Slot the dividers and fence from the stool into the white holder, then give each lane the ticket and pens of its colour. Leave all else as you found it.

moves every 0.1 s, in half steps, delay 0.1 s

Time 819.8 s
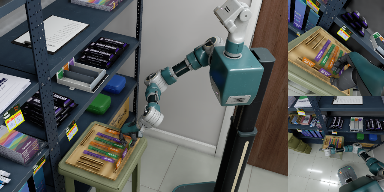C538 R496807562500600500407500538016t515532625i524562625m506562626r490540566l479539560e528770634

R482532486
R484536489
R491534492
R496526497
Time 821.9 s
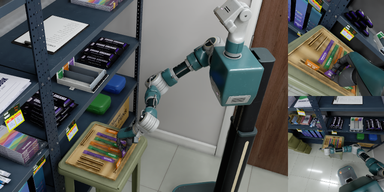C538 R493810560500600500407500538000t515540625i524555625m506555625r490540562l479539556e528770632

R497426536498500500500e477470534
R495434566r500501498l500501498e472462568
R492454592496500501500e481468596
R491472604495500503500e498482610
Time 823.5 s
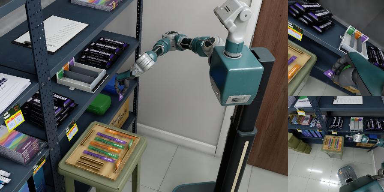C538 R484786641495599486407500537000t515540625i524555625m506555626r490541559l479540554e553744709

R488482610493500503500
R484484609495500503500
R475486605495500503500
R462488600495500503500
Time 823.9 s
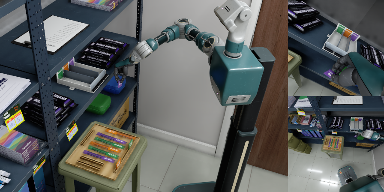C538 R480783663493598481407500536000t515540625i524555625m506555626r490541559l479540554e568731720

R447494591496500501500
R437498579496500501500
R437500561
R442500545499500504500
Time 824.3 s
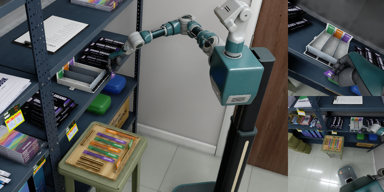C538 R469783679493597478407501536000t515540625i524555625m506555626r490541559l479540554e569729720

R455500530
R469500520500500502500
R486500509
hold
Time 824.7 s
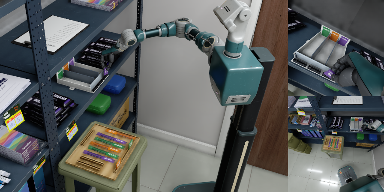C538 R459783685492597477407500536000t515540625i524555625m506555626r490541559l479540554e565733718

hold
Rt500507498m500496498r500501500
hold
R501506496503496507500
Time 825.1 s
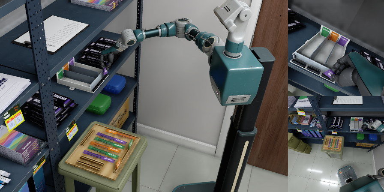C538 R460783685491597478407500536000t515540625i524555625m506555626r490541559l479540554e565733718

R499512496506492511500
R499518496506492509500
R502518498
R504512501502500500500
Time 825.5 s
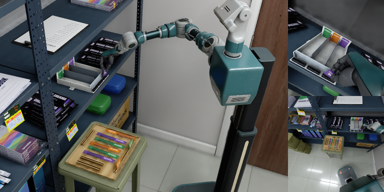C538 R459787685487597480405494532000t515540625i524555625m507555626r490541559l479540554e566733718

R504504503504500499500
R503502496515500495500
R500502488524500491500
R497504483529500487500e463518480
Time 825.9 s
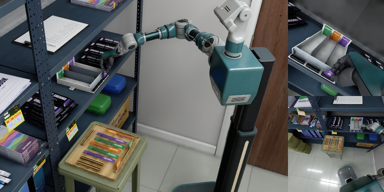C538 R459788685489599487405494531000t515540625i524555625m507555626r490541559l479540554e565734718

R495504485529500489500
R498502491518500493500
R501502496507500497500
hold
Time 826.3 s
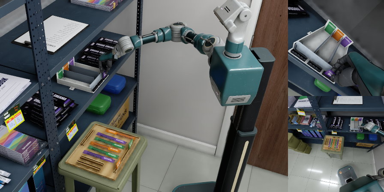C538 R458788684496600503405495530000t515539625i524555625m506554625r490541559l479540554e558737714

hold
Rt500504499i500499500m500499500
Rt499500500i500499500m499500500
Rt500499500i500501500m500501500
